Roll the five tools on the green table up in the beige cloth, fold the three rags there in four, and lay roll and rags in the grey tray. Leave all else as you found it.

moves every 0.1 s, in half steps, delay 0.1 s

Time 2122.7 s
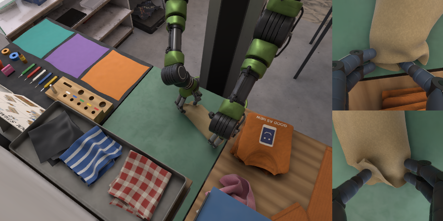C557 R519729400503599487414496448047t500467645i512532647m488532647e506638477 L548729358488599505573505568034t500526645i512475647m488475646e581629406

Rt500505500i500494500m500495500 Li500505500m500504500
Rt500505500i500494500m500495500 Lt500495500i500506500m500504500
Rt500505500i500494500m500495500 Lt500495500i500506500m500504500
R498506499500500503500t500505500i500494500m500495500 Lm500504500
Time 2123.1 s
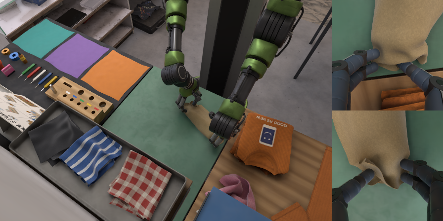C557 R519729400503599487414496448036t500472645i512525647m488525647e506638477 L548729358488599505573505568023t500522645i512482647m488480646e581629406

Rt500505500i500494500m500495500 L499504502499502502500t500496500i500506499m500504500
Rt500505500i500494500m500495500 Lt500496500i500506499m500504500
Rt500504500i500494499m500495500 Lt500496500m500504500
Rt500504500i500494499m500495500 Lt500496500i500505500m500504500
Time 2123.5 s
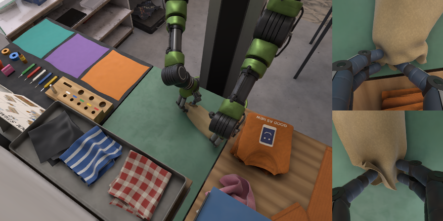C557 R519729400503599488415496448025t500478645i512519647m488520647e506637476 L548729358488599505574506567015t500518645i512487646m488485646e581629406

Rt500504500i500494499m500495500 Lt500496500i500505500m500504500
Ri500495500m500495500 L499504502498500499500t500496500i500505500m500504500
R500504503502498501500t500503500i500495500m500495500 Lt500496500i500506499m500504500
Rt500503501i500495500m500495500 Lt500496500i500506499m500504500
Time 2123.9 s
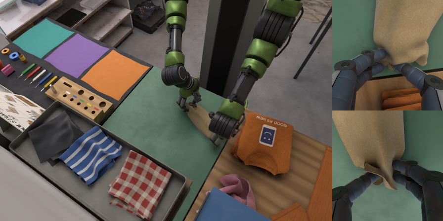C557 R519729400502599487415495448017t500481645i512515647m488515646e506637476 L548729358488599505574506567008t500515645i512490647m488488646e581629406

Rt500503501i500495500m500495500 Lt500496500i500506499m500504500
Rt500504500i500494499m500495500 Lt500496501i500505500m500504501
Rt500499500i500494500m500495500 L500504503499502502500t500495500i500506499m500504500
Ri500494500m500495500 Lt500495500i500506499m500504500
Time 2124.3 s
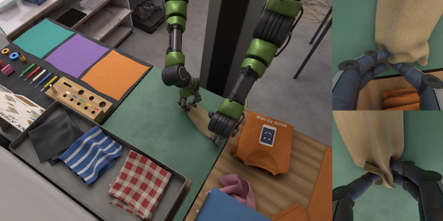C557 R519729400502599488415496448012t500482646i512511647m488511647e506637476 L548729358488599505574506567001t500512646i512495647m488493647e581629407

Rt500499500i500494500m500494500 Lt500494499m500505500
Ri500492499m500494500 L499504504t500496499m500505500
R502506501i500492499m500494500 Lt500499499i500504499m500505500
Ri500496498m500498499 L499506504500500500500t500495498i500505498m500503499
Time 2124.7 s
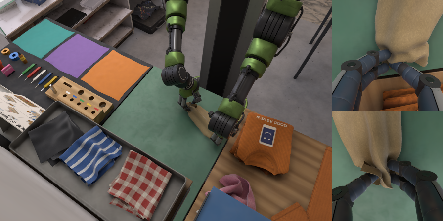C557 R519729399502599488415495448010t500480646i512506648m488507647e506637476 L547729358488599504574506566000t500510646i512496648m488496647e581630407

R502506504502498501500t500509497i500492496m500494497 L502506504t500488495i500510496m500507497
Rt500516494i500488494m500490495 Lt500482491i500514493m500511494
Rt500519493i500485493m500487494 Lt500481491i500515492m500511494
hold
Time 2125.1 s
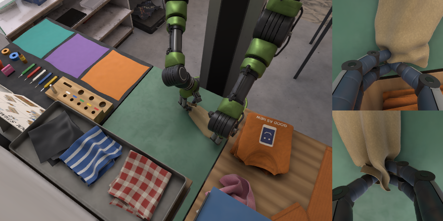C557 R519729400502599489415496447002t500484644i512503646m488504646e507637475 L547729358488599504574506566000t500508645i512497647m488500645e581630407

R500504503
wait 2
L500502503t500487493i500512494m500506497
L500500503t500498498i500500498m500494500
Lt500512500i500486499m500482501
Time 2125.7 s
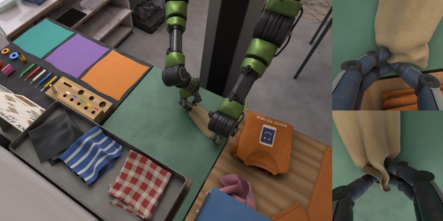C557 R519729399502599488415496447002t500484644i512503646m488504646e507637475 L547729358488599504574506567000t500508645i512496647m488500645e581630407

L502498501t500516501i500481500m500480502
Lt500518501i500480500m500480502
L502496501t500515501i500488500m500489501
Lt500511500i500496500
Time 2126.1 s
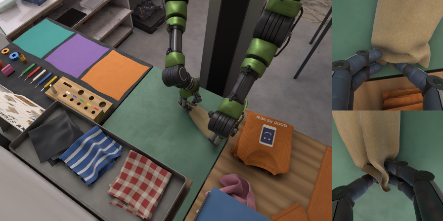C557 R519729399502599489415496447002t500484644i512502646m488504646e507637475 L548729358488599504574506566026t500522645i512478646m488480647e582630408

L500496503t500507501m500499500
Lt500497499i500502500m500504499
Lt500487498i500507499m500509498
Lt500480494i500511497m500513496
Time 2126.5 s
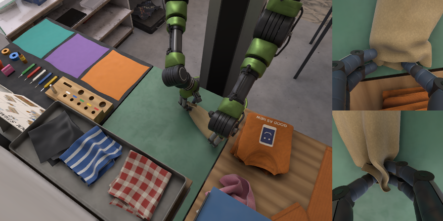C557 R519729399502599489415496447002t500484644i512502646m488504646e507637475 L548729358488599504574506566033t500528645i512477646m488479646e582630408

Lt500483495i500511497m500511497
Lt500491497
Lt500499501i500502500m500502500
Lt500503503i500499502m500499502
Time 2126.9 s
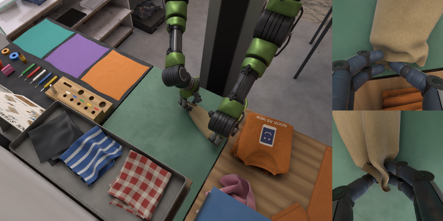C557 R519729399502599489415496447002t500484644i512502646m488504646e507637475 L548729358488599504574506566004t500510640i512488643m488490643e582630408

Lt500504503i500498502m500498502
L504498498t500508503i500494502m500493502
L506496495t500516503i500485502m500483502
L507492490t500522502i500479501m500476502
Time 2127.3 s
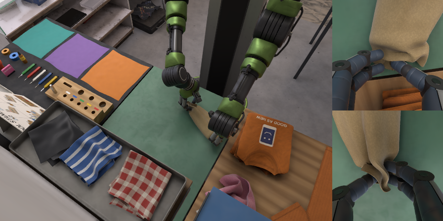C557 R519729399502599489415496447002t500484644i512502646m488504646e507637475 L548729358488599504574506566014t500516644i512484646m488486645e582630408

L507490490t500519501i500481501m500479501
L506488492i500488500m500487500
L506488495
L505486496496502502500
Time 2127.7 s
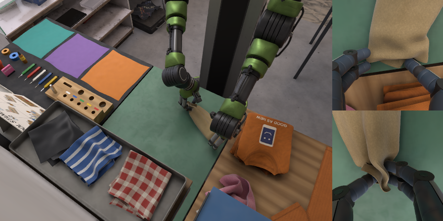C557 R519729399502599489415496447002t500484644i512502646m488504646e507637475 L549727356488599504574506567055t500537645i512464647m488464647e583630408

L505486496495502504500
L505482496492502507500
L505480496494502508500
L506478499493504510500
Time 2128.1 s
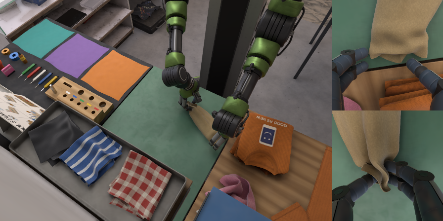C557 R519729399502599489415496447002t500484644i512502646m488504646e507637475 L550725355485599501575510565057t500538645i512463647m488463647e586632411

L503476500493504510500
L503474500491504508500
L503474500492502507500
L502480501495502506500
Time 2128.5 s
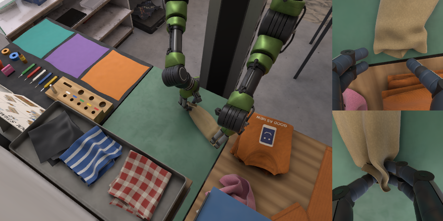C557 R519729399502599489415496447002t500484644i512502646m488504646e507637475 L550720355480598497576517563057t500538645i512463647m488463647e589635417

hold
L499496502499500502500
hold
hold
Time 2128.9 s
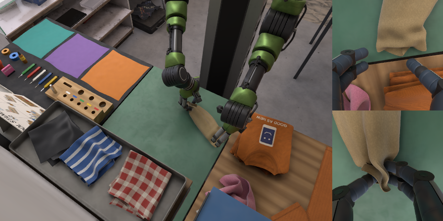C557 R519729399502599489415496447002t500484644i512502646m488504646e507637475 L550719355478597496576520563057t500538645i512463647m488463647e590635418

hold
L497502510503498500500t500496500i500504500m500504500
L491506518505498496500t500497500i500502500m500502500
L487508523508498496500t500491499i500507499m500507499
L486510522508498496500t500498500i500502500m500502500
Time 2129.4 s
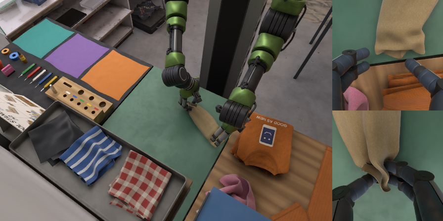C557 R519729399502599489415496447002t500484644i512502646m488504646e507637475 L549719357479598497575518564053t500535645i512465647m488465647e590635418

L490512520507496498500t500492499i500507499m500507499
L492514517507496498500t500502500i500500501m500500501
L495514514508498496500
L494514508506498495500i500498500
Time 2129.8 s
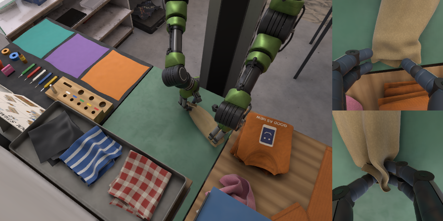C557 R519729399502599489415496447002t500484644i512502646m488504646e507637475 L548722360481598502574513566046t500531645i512469647m488469647e587634416

L496518505506498495500m500499500
L496520505505498494500
L496518505505498494500
L498516503505498494500
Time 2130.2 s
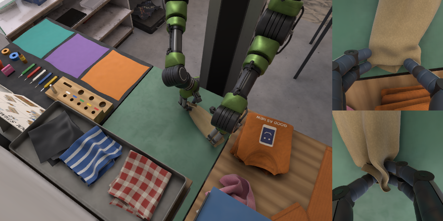C557 R519729399502599489415496447002t500484644i512502646m488504646e507637475 L547725361485599505574508567048t500533645i512468646m488468647e584632412

L500514503
L500512503
L500510503
L499508502
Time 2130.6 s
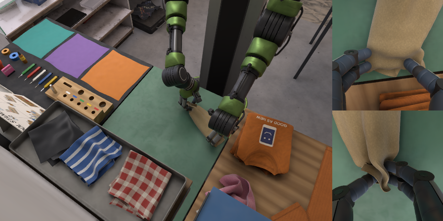C557 R519729399502599489415496447002t500484644i512502646m488504646e507637475 L547728361487599507573505568048t500533645i512468646m488468647e583631409

L499508502
L500508503t500500501
L500506503
L500506503
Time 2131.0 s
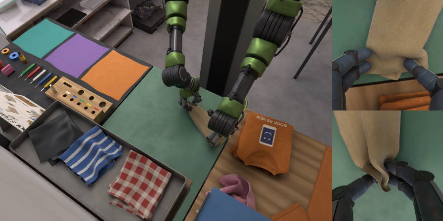C557 R519729399502599489415496447002t500484644i512502646m488504646e507637475 L546729361487599507573505568048t500533645i512468646m488468647e582630408

L500506503500500500500
hold
hold
hold
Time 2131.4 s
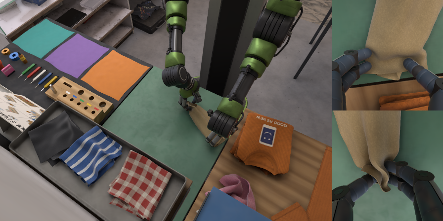C557 R519729399502599488415495447002t500484644i512502646m488504646e507637475 L546729361487599508573504568048t500533645i512468646m488468647e581630407

Lt500495500i500505500m500505500
hold
Lm500505500
Lt500495500i500505500m500505500
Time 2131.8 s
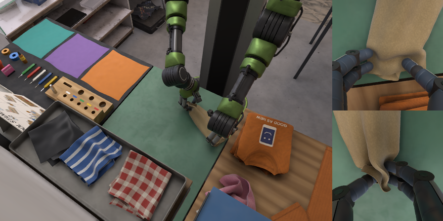C557 R519729399502599488415495447002t500484644i512502646m488504646e507637475 L547729361487599508573504568041t500529645i512471646m488472647e581630407

Lt500495500m500505500
Li500504500m500505500
L500504503497502500500t500495500i500505500m500505500
Lm500505500
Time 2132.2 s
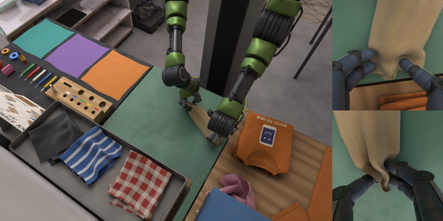C557 R519729399502599488415495447002t500484644i512502646m488504646e507637475 L546729361487599507573505568034t500526645i512473646m488477647e581630407

Lt500496500i500505500m500505500
Lt500496500i500505500m500505500
Lt500496500i500505500m500506500
Lt500496501i500505500m500506500
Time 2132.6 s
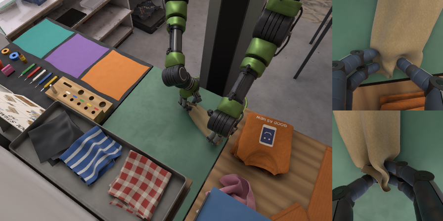C557 R519729400502599489415496447002t500484644i512502646m488504646e507637475 L546729361487599507574505567024t500521645i512477647m488483647e581630408

Lt500496501i500505500m500506500
L502504504t500496501i500506500m500506500
Lt500494500i500506500m500506500
L502506504498502499500t500494499i500507499m500507499
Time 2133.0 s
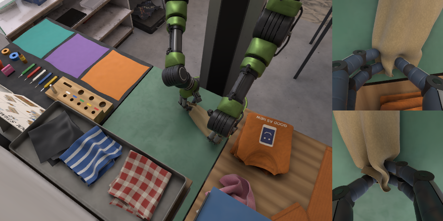C557 R519729400502599488415495447002t500484644i512502646m488504646e507637475 L546729361487599507574505567017t500518646i512479647m488488648e582630408

Lt500499499i500507499m500507499
L502506504i500507499m500507499
Li500507499m500506499
L502504504i500507499m500506499
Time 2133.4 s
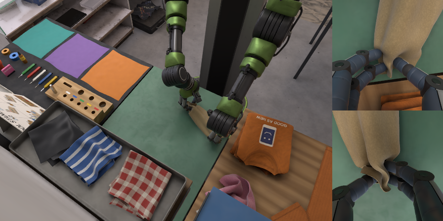C557 R519729400502599489415496447002t500484644i512502646m488504646e507637475 L546729360488599506574506567012t500517645i512484647m488493647e581630408

Lm500506499
Li500507499
Lt500501500
Li500507499
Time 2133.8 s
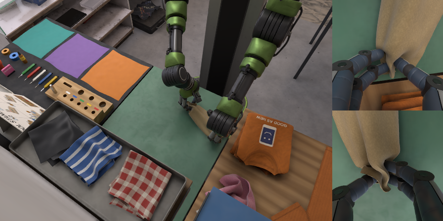C557 R519729400502599489415496447002t500484644i512502646m488504646e507637475 L546729360488599506574506567010t500518645i512487647m488497647e581630408

Lt500497499i500504498
Lt500490497i500508497m500507497
Lt500484494i500512494m500512494
Lt500484493i500513494m500513493
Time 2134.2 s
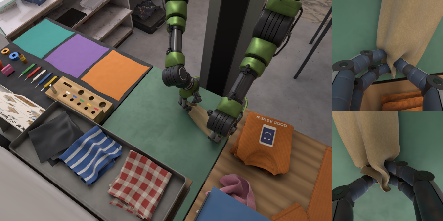C557 R519729400502599489415496447002t500484644i512502646m488504646e507637475 L546729360488599506574505567003t500515644i512490646m488498646e581630408

Lt500486494i500512495
hold
hold
hold
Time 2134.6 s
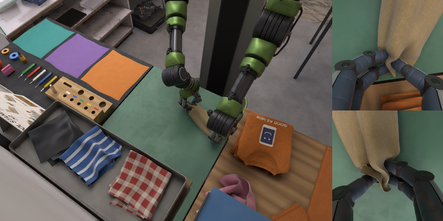C557 R519729400502599489415496447002t500484644i512502646m488504646e507637475 L546729360488599506574505567000t500513643i512493645m488498646e581630408

hold
hold
hold
hold
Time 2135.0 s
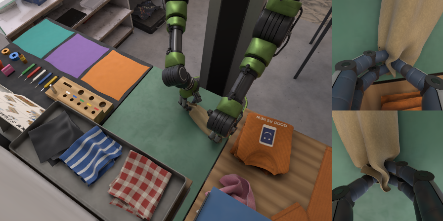C557 R519729400502599489415495447002t500484644i512502646m488504646e507637475 L546729360488599506574505567000t500513643i512493645m488498646e581630408

hold
hold
hold
hold
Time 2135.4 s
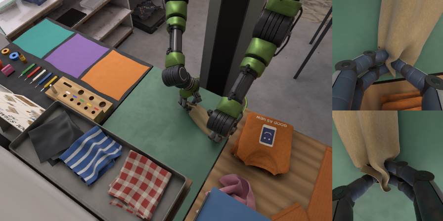C557 R519729400502599489415495447002t500484644i512502646m488504646e507637475 L546729360488599506574505567000t500513643i512493645m488498646e581630408

hold
hold
hold
hold
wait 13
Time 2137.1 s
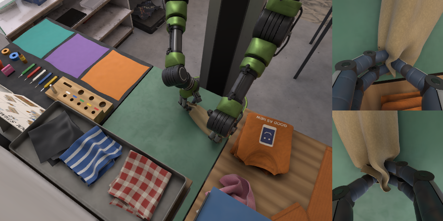C557 R519729399502599489415495447002t500484644i512502646m488504646e507637475 L546729360488599506574505567000t500513643i512493645m488498646e581630408

hold
hold
hold
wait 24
R500502503
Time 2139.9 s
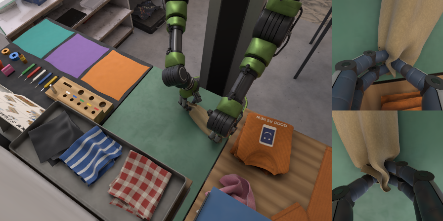C557 R519729400502599489415495447002t500484644i512502646m488504646e507637475 L546729360488599506574505567000t500513643i512494645m488498646e581630408

R500500503 L502500504
R500498503499500502500 L501498506
hold
R502496501 L501496506
R502494501 L502494504
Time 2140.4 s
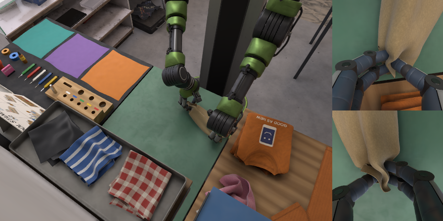C557 R519729400501599488415495447002t500484644i512502646m488504646e507637476 L546729361488599506574505567000t500513643i512494644m488498646e582630409

R502492501 L500492503499500502500
R502492501 L500492503m500513494
R502492501499500502500 L500492503
R502492501 L500490503499500502500
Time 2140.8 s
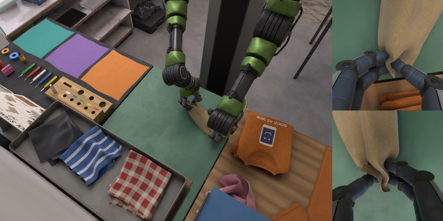C557 R519728400501599488415495447001t500484644i512502646m488503646e507638476 L547728361487599506574506567000t500513643i512494644m488499646e583631410

R502492501498500503500 L500490503
R502490501 L500490503498500503500
R502490501498500503500 L500490503
R500490503 L500490503498500503500
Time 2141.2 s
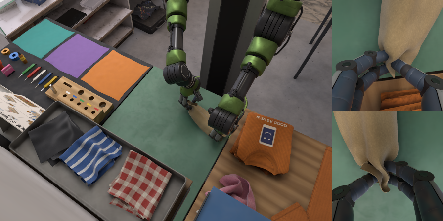C557 R519726399500599487416493447001t500484644i512502646m488503645e507638478 L547727361486599505574507566000t500513643i512495644m488499646e584632412

R500490503498500503500 L500488500
R499488502m500489495 L500488503498500503500
R500488500 L500488503
R500488500499500502500 L500488503
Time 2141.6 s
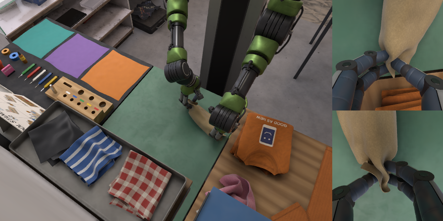C557 R519725399498599486416491447001t500484644i512502646m488503645e507638479 L546725361484599504574509566000t500513643i512495644m488499646e585633414

R502492501 L500490500499500502500
hold
L500498503
hold
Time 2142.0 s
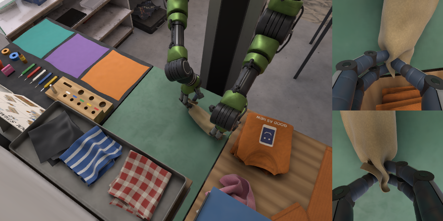C557 R519724399498599486416490447001t500484644i512502646m488503645e507638480 L546723361484599503574510566000t500513643i512495644m488499646e586633415

hold
hold
hold
R500496503499500502500 L502496501
R500492503 L502492501499500502500
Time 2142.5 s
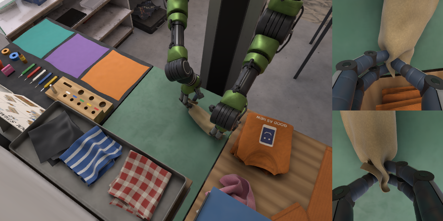C557 R519724399497599486416490447001t500484644i512502646m488503645e507638480 L546724361484599503574510566000t500513643i512495644m488499646e586634415

R500490503498500503500 L502490501498500503500
R502490501498500503500 L500490503
R502490501498500503500 L500490503498500503500
R502490501498500503500 L500488503498500503500
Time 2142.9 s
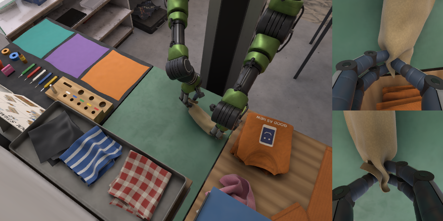C557 R519722399496599484416488447001t500484644i512502646m488503645e507638481 L546722361482598502574512566000t500513643i512495644m488499646e587634416

R500490503 L502488501498500503500
R500488503498500503500 L502490501498500503500
R500488503 L502490501
R500490503498500503500 L500490503498500503500
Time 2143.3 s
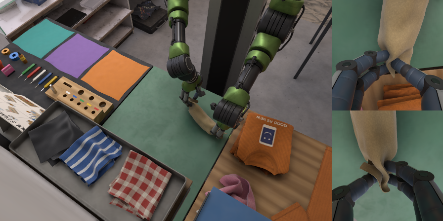C557 R519721399494598483416486447001t500484644i512502646m488503645e507639482 L547721361480598501574514566000t500513643i512495644m488499646e588635418

hold
hold
hold
hold
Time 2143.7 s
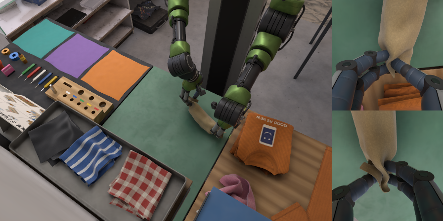C557 R519720399493598483416485447001t500484644i512502646m488503645e508639483 L547720361479598500574516566000t500513643i512495644m488499646e589635419

hold
hold
hold
hold
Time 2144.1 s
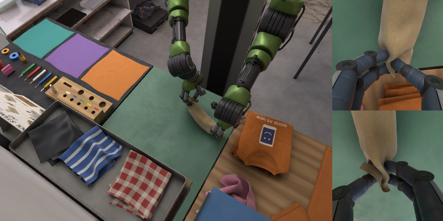C557 R519720399493598483416485447001t500484644i512502646m488503645e508639483 L546720361479598500574515566000t500513643i512495644m488499646e589635419

hold
hold
hold
hold
hold
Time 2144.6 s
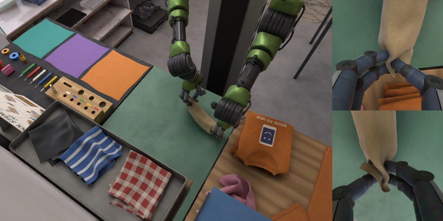C557 R519720399493598483416485447001t500484644i512502646m488503645e508639483 L546720361479598500574515566000t500513643i512495644m488499646e589635419

hold
hold
hold
hold
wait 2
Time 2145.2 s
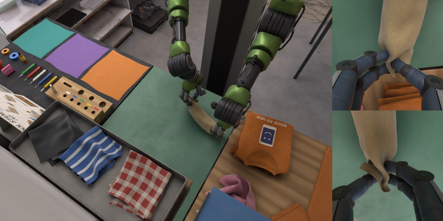C557 R519720399493598483416485447001t500484644i512502646m488503645e508639483 L546720361479598500574515566000t500513643i512495644m488499646e589635419

hold
hold
hold
hold
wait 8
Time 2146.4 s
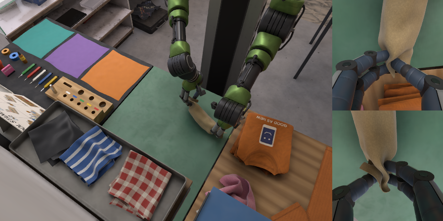C557 R519720399493598483416485447001t500484644i512502646m488503645e508639483 L546720361479598500574515566000t500513643i512495644m488499646e589635419

hold
hold
hold
hold
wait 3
